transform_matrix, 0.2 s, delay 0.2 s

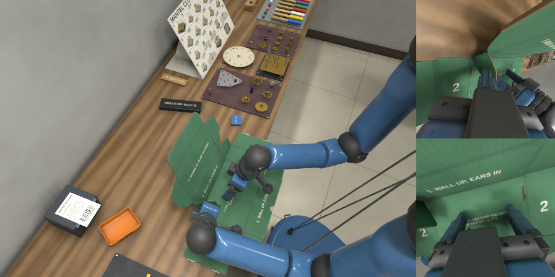R 444 -11 838, 26 -2 -96, -9 -100 0, 94. L 482 119 882, 15 -64 -75, -8 -77 64, 0. Base. Camera 350 492 1806, 20 -55 -81, -93 -36 1
right matrix: 0.960 -0.093 0.264 0.444 -0.090 -0.996 -0.025 -0.011 0.265 0.000 -0.964 0.838; gripper: 0.094
left matrix: 0.986 -0.075 0.148 0.482 0.038 -0.766 -0.641 0.119 0.162 0.638 -0.753 0.882; gripper: 0.000
base: 0.000 0.000 0.000

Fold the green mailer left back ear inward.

right matrix: 0.960 -0.092 0.262 0.445 -0.089 -0.996 -0.025 -0.011 0.264 0.001 -0.965 0.827
left matrix: 0.954 -0.111 0.277 0.432 0.076 -0.808 -0.585 0.137 0.289 0.579 -0.762 0.884
